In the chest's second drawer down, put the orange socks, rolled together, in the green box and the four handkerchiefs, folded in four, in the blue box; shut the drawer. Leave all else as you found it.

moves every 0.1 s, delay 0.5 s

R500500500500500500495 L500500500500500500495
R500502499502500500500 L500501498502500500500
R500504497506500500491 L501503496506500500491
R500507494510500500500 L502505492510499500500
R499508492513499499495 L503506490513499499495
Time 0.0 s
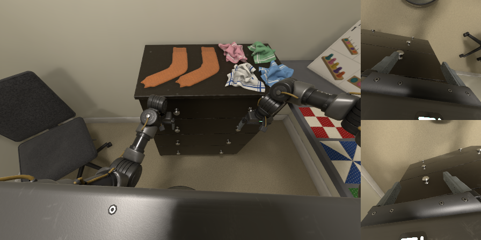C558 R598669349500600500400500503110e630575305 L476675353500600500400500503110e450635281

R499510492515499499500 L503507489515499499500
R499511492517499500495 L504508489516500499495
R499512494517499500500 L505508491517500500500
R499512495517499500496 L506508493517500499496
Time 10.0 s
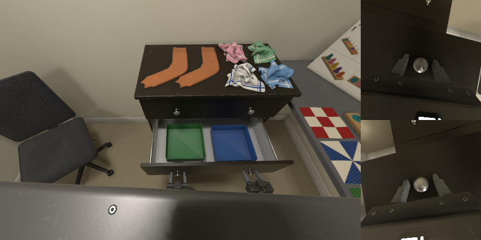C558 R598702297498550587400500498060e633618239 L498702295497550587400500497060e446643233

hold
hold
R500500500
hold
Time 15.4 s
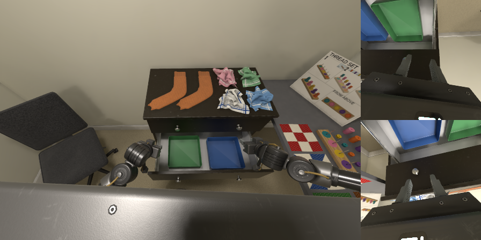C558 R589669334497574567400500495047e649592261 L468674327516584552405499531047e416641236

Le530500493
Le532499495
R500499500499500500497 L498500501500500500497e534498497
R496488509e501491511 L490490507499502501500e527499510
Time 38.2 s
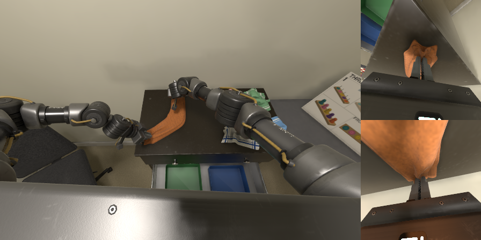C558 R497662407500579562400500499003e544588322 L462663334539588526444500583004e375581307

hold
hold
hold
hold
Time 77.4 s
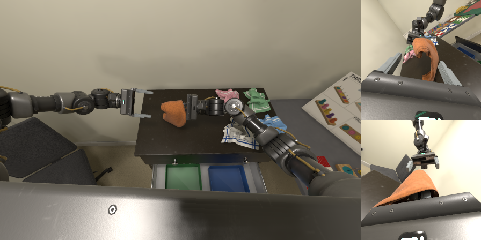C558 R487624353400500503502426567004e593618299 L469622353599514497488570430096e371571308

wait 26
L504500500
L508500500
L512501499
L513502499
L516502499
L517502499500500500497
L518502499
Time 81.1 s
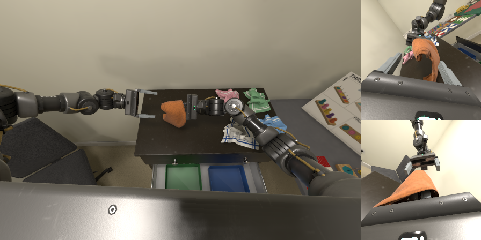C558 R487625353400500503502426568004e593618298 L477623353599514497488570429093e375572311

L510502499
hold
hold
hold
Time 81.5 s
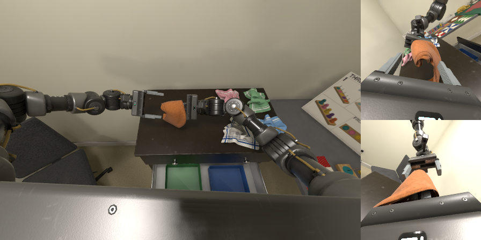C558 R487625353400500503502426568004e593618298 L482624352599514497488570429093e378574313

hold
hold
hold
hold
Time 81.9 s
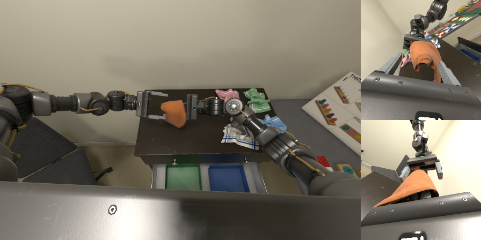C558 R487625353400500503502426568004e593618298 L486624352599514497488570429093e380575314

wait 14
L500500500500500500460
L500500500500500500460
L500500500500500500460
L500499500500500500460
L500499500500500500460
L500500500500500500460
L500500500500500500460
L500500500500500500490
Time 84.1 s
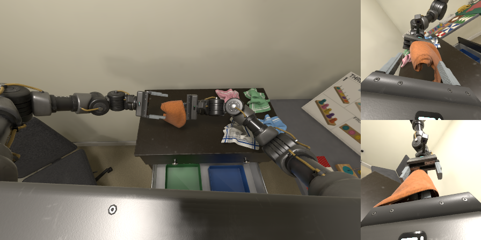C558 R487625353400500503502426568004e593618298 L486624352599514497488570429076e380575314

L500500499500500500490
L502500499500500500490
L501500499500500500490
L501500499500500500490
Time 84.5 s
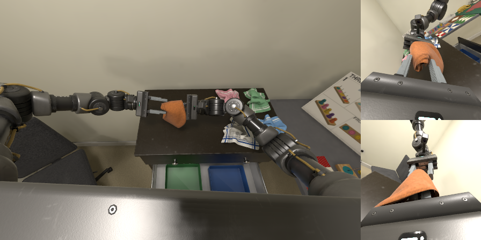C558 R487625352400500503502426568004e593618298 L486624352599514497488570430031e380575314

L501500499500501500493
L501500499500500500491
L501500499500500500495
L501500499500500500495
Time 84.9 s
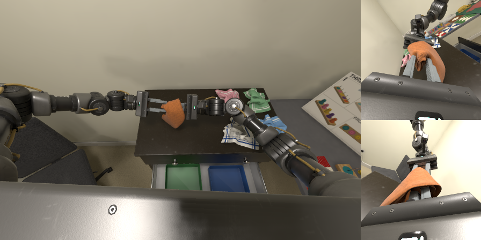C558 R487625353400500503502426568004e593618298 L485624353599514497488570430016e379575314

L501500499500501500494
L502500499500501500495
L502500499500500500495
L501500499500500500495
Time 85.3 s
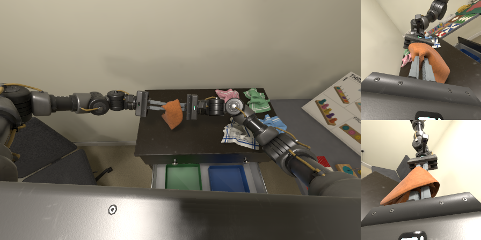C558 R487625352400500503502427568004e593618298 L485624352599514497488570430010e379575314

L501500499
hold
hold
hold
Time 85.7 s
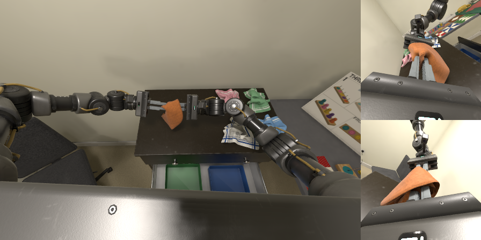C558 R487625352400500503502427568004e593618298 L485624352599514497488570430010e379575314

R499499500500500501510
R499499500500500501509
hold
hold
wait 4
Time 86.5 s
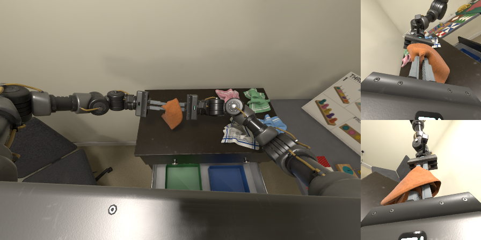C558 R487625352400500502502427568012e593618298 L485624353599514497488570430010e379575314

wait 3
R503499500
R506498500
R509498500
R512498500
R514499500
R514500500
R513500500
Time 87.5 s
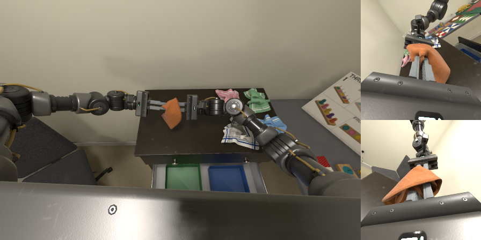C558 R488625352400500502502427568012e594618298 L486624352599514497488570430010e380575314

R513500499
R513499499
R513500499
R514500499
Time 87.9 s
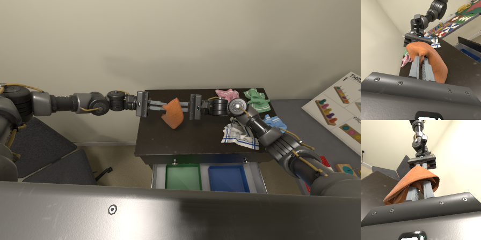C558 R493624352400499503502427568013e597618297 L486624352599514497488570430009e380575314

R514500499
R514500499
R513500499
R510500499
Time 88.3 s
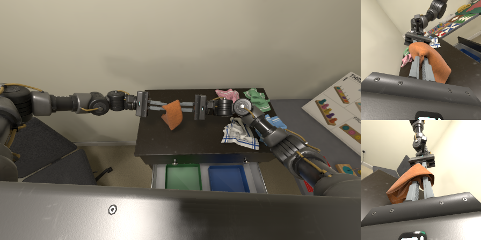C558 R497624352400499503502427568013e601617296 L486624352599514497488570430009e380575314

R508500500
hold
R502500500
hold
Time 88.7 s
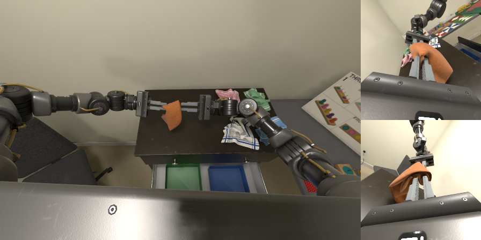C558 R504624352400499503502427568013e605617294 L486624352599514497488570430009e380575314

hold
hold
R501500500503500499503 L500500500496499500500
R501499500507500499507 L500500500492499500500
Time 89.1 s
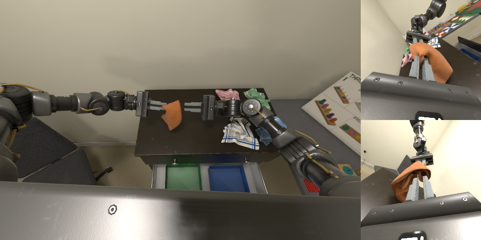C558 R506624352400499503502427568013e606616294 L486624352599514497488570430009e380575314

R502499500511500499500 L500500500489499500500
R502499499513500500510 L500499500488498500500
R503499499515500500500 L500499500486498501500
R503498499516500500503 L500500499484498501500
R504498500518500499500 L500500499482497501500
R504499500519500499503e508493501 L500500500481497500500
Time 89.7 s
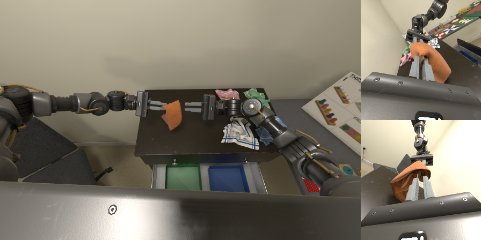C558 R506624352400500503501421562020e607616294 L486624352599514497488564424009e380575314

R504499500520500499500e509493501 L500499500480497500500
R504499500520500499504e507494501 L500500500480497501500
R504499500520500499500e506495500 L500500500480497501500
R504499500520500499503e506495500 L500500500480497501500
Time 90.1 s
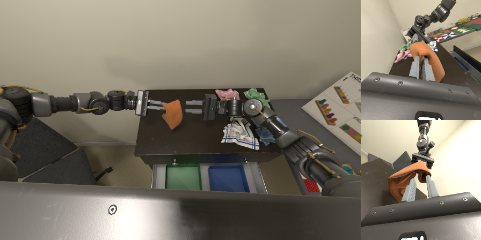C558 R508624352400500503501408540030e609615294 L486624352599514497491543410009e379576313

R503499499520500499500e506496500 L500500499479497501500
R503499500520500500504 L500500499479497501500
R503499499520500500500 L500499500481497501500
R503500500519500499500 L500500500482498501500
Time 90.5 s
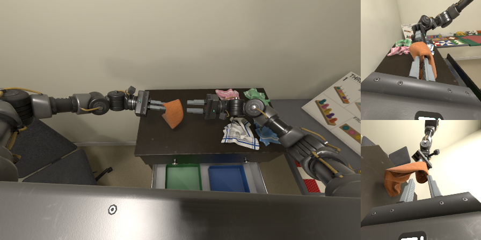C558 R509623352400500503500401517034e612612294 L486624352599514497494521402009e379578312

R503500500518500499500 L500500500482498500500
R502500500518500499504 L501500500481497500500
R502500500519500499500 L500500500481497501500
R502499499520500499503 L500499500480497501500
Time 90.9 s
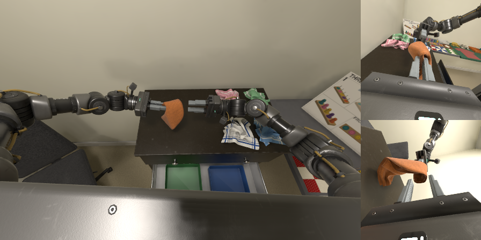C558 R511623352400500503500401485041e614611295 L486624352599515497499490401009e378579311

R502500499520500499500 L500500499480497501500
R502500500520500500500 L500500500480497501500
R502500500520500499500 L500500500480497501500e500500500
R502500500520500499505 L500499500480497500500
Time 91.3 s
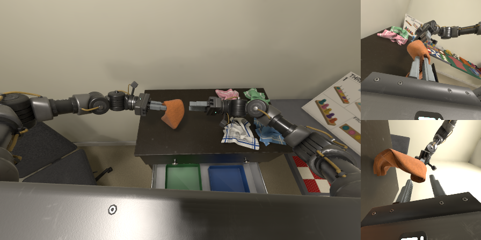C558 R511623352400500503499408460048e615609295 L486624352599514497502465406009e378580310

R502499500520500499500 L500499500480497500500
R501500499520500500500 L500500499480497501500
R501499500518500500500 L500500500482498501500
R501500500517500499505 L500500499483498501500
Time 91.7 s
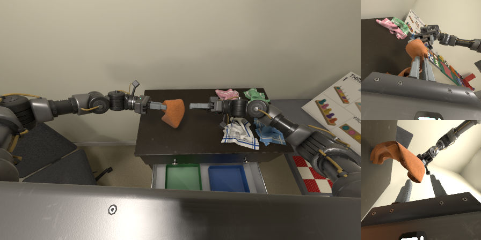C558 R512623352400500503498420439048e617608295 L486625352599514497506443418009e378581310

R502500500515500499500 L500500500485498500500
R502500500514500499500e504494502 L500500500486498501500
R501500499512500500500 L500500500488498501500
R501499500510500500500 L500499500490498500500
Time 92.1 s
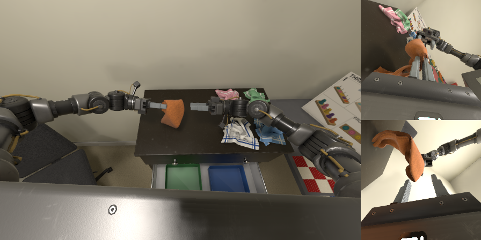C558 R513623352400499503498442419058e618606296 L486624352599514497509422438009e378582309

R500500499505500500500 L500500500494499500500
R500500500502500500503
hold
R500500500
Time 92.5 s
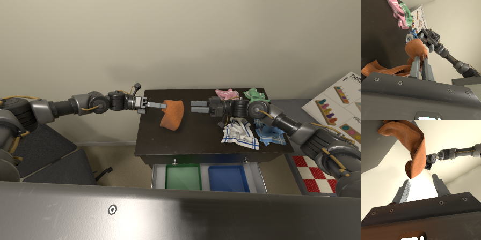C558 R513623352400500503498457410058e619604296 L486624352599514497511413452009e378583308

hold
hold
hold
hold
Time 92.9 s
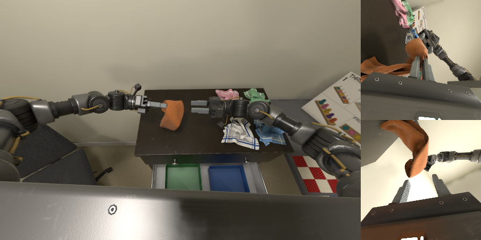C558 R513623352400500503498461408061e619604296 L486624352599514497512410457009e378584308

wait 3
R500500500504500499500 L500500499496499500500
R500500500508500499500 L500500499492499500500
R500500500511500500500 L500500499489499500500
R500500499513500500503 L500499500487498501500
R500500499515500499500 L500500500485498501500
R500499500516500499504 L500500500484498501500
R500500500517500499500 L500500500483497500500
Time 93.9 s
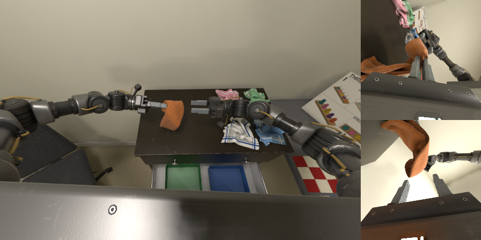C558 R513623352400500503497467406061e619604297 L486625352599514497512408463009e378584308

R500500500519500500500 L500499500481497501500
R500500500520500499500 L500500499480497501500
R500500500520500499500 L500499500480497501500
R501500500521500499500 L500500500479497501500
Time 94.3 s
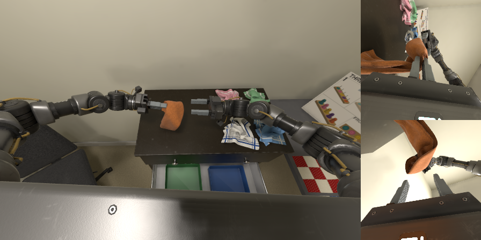C558 R513623352400500503497485401065e620603297 L486625352599514497513403480009e378585307

R501500499521500500504 L500500500479497501500
R501499500521501499500 L500500499479497501500
R500500500520500499505 L500500500480497501500
R499500500520500499500 L500500500480497501500
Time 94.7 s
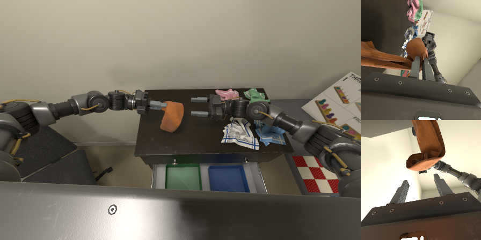C558 R513623352400500503497512401065e620602298 L486624352599514497514401507009e377587306

R499500500520500499500e501494504 L500500500480497500500e501501500
R500500500520500499500 L500500500480497500500
R501500500519500499500 L500500500481497501500
R500500500519500500503 L500500499481497501500
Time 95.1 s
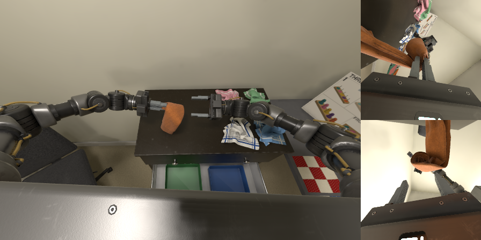C558 R513623352400500503497540408070e621600298 L485624352599515497515408535009e377588306

R500500499519500500500 L500500499481498501500
R500500500520500499500 L500499500480497501500
R500499500520500499500 L500500500480497501500
R500499500521500499500 L500500500479497501500
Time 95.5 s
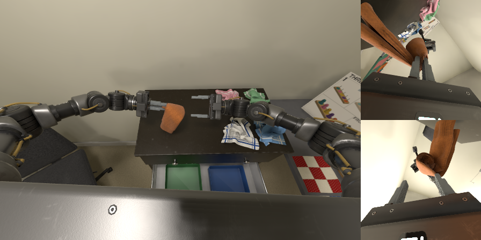C558 R513623352400500503498563422070e621598300 L486625352599514497513420559008e378589305

R500500500521500499503 L500500500479497501500
R500500500521500499500 L501499500479497500500
R500500500520500499500 L500500500479497500500
R500500499520500500500 L500500500480497501500
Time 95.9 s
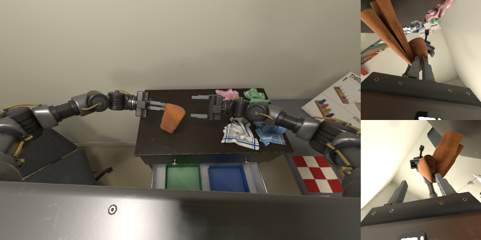C558 R513623352400500503498582442073e622597300 L486625352599515497511439579008e378590305

R500500500519500500500 L500500500481497501500
R500500500518500499500 L500499499482497501500
R500499500517500499503 L500500500483498500500
R500500499516500499500 L500500500484498500500
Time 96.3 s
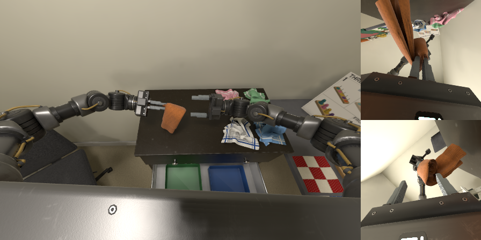C558 R513623352400500503499596471076e622596301 L486625352599514497507468594008e378592304

R500500500514500500504 L500500500485498501500
R500500500512500500500e500495503 L500499499488498501500
R500500500510500500500 L500499500490499500500
L500500500494499500500
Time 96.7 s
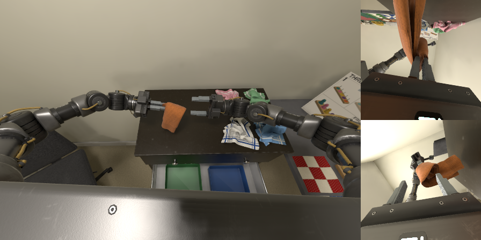C558 R513623352400500503500600493076e622594302 L486625352599514497504489599008e379593303

R500500500502500500500
hold
hold
R500500499
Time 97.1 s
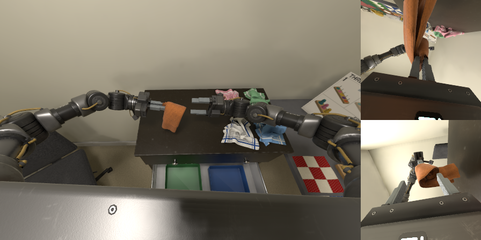C558 R513623352400500503500599511080e622593303 L486625352599514497502506600008e379595303

hold
hold
hold
hold
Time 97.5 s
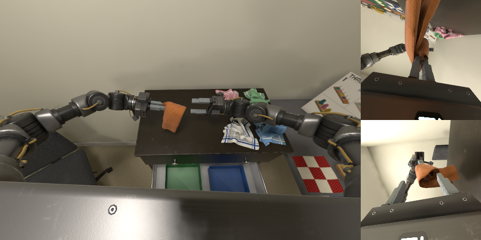C558 R513623352400500503500599513080e622593303 L486625352599514497502508600008e379595303

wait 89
R500499499498502499500 L500500499496500500500
R500497498497504497503 L500500499492499500500
R501496498495506496500 L500500499489499500500
R501495497494506496500 L500499499487499499500
R501495496493507495500 L500499500485499499500
R501494496492508494500 L500500500484498500500
R501493497492509494500 L500500500483498500500
R502494496491509494503 L500500500481498500500
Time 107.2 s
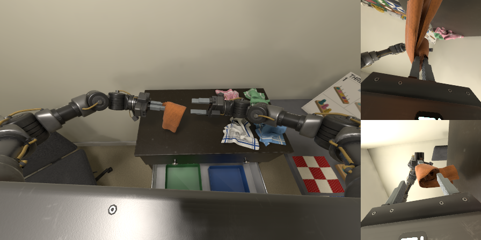C558 R513623351400502506503599510083e624592301 L486625352599514497501515599008e379595302

R502494495491510494500 L500500500480498499500e501503500
R502493495490510493504 L500500500480498499500
R501493495490510493500 L500500500480498499500
R502494496490510493500 L500500500479498500500
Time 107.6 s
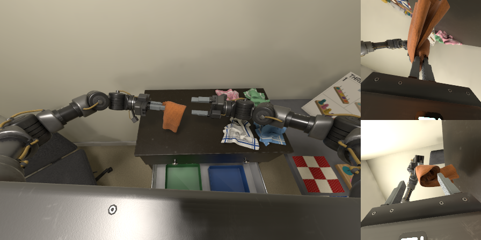C558 R514620350402512517511599498083e629589299 L486625352599513496499537593008e380597302

R502495495490511493500 L500500500479497500500
R502495496490510493503 L500499500479497500500
R501496495491510493500 L500499499480498499500
R501497496491510493500 L500500500480498499500
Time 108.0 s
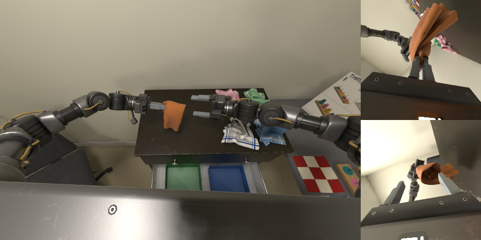C558 R514618348406522527518597484087e632586298 L486624352599510496498558582008e381598302

R501499496491510494500 L500500500481498499500
R500499498492510495500 L500500500481498500500
R498499498493511495500 L500500500481499500500
R496499498494513496503e487489517 L500500500481500499500
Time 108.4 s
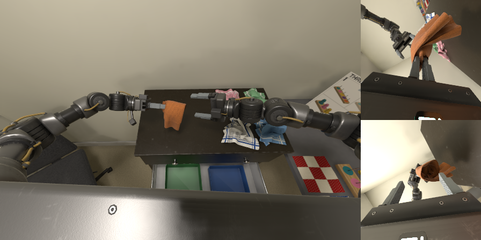C558 R515616347413535536524592468090e633582299 L486624352600509497495579561008e381600300

R493499498494514496500e482489521 L500500500480500499500
R491500498494514496500e476488525 L500500500479499500500
R489500499494514496500 L500499500479499500500
R487500499494514496503 L500500499479499499500
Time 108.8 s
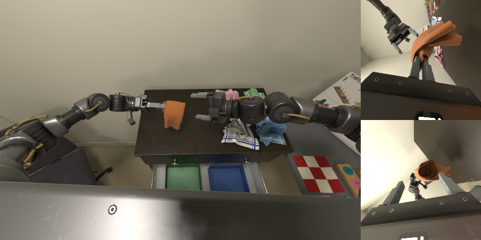C558 R516615345422546543526585455090e631578303 L486624352600507497495592539008e382603299

R486500498493514496500 L500500500479499499500
R485500498493514496500 L500500500480499499500
R485500499494514496500 L499499500480500500500
R485500499494514496500 L499500499481500500500
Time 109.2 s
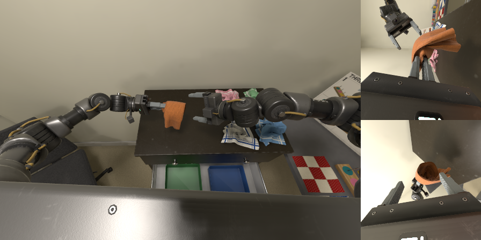C558 R512615345436555553520579442093e623574312 L486624352600505496495600508008e384605299

R486500499494513496500 L500499500482499499500
R487500499494512496503 L500500500483499499500
R489501499495512496500e431457505 L500500499484499500500
R490501499496511496504e438457499 L501500499486500500500
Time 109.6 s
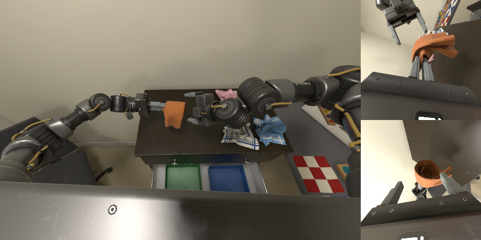C558 R507615344449563559512573433096e601558327 L486624352600503496497598480008e385607298

R492500499496509497500e451465495 L501499500488500500500
R493500498496507498500e466476494 L500499501490500500500
L500500500494499500500
R499500499499502499500
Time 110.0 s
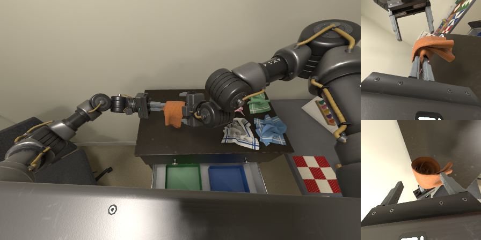C558 R502615344461568561504568427096e574540333 L486624352600501496498592460008e387609297

R501500500
L501500500
hold
hold
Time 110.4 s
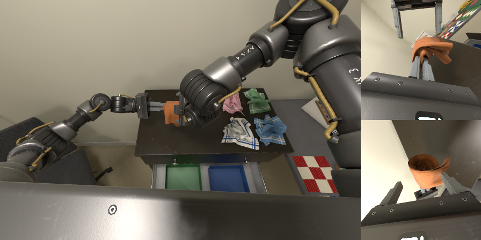C558 R499615343470573562498565424100e559529331 L486624352600500496498584446008e388610297

hold
hold
hold
hold
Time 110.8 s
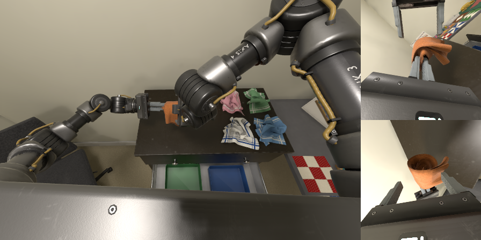C558 R498615343472573562498564423100e557529331 L486624352600500497498584446008e387610296

hold
hold
hold
hold
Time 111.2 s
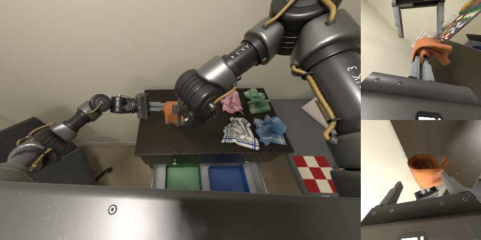C558 R498615343472573562498564423100e558529331 L486624352600500497498584446008e388610296

hold
hold
hold
hold
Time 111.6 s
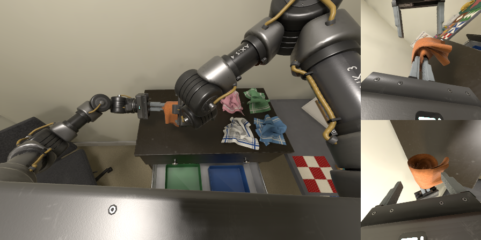C558 R498615343472573562498564423100e558529331 L486624352600500497498584446008e388610296

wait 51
R499503500500500501503e499500500
R498507501500500501506e497501500
R497510502
R496512502
R496513503500500500503
R495513504500500500504
R496512504
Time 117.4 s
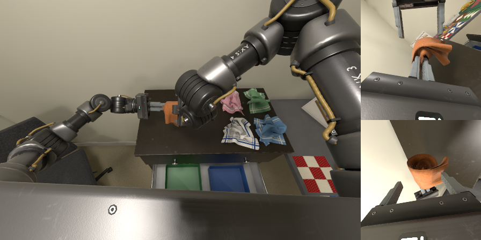C558 R498617343471573562497564423106e557529331 L486624352600500497498584446008e387610296

R496511504
R496511506
R496510508
R496510510
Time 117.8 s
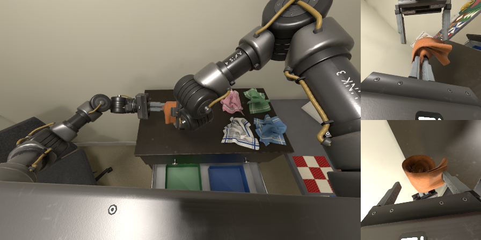C558 R496622345471573562497564423110e556534332 L486624352600500497498584446008e388610296

R496509511
R496509511
R497508511
R497506509
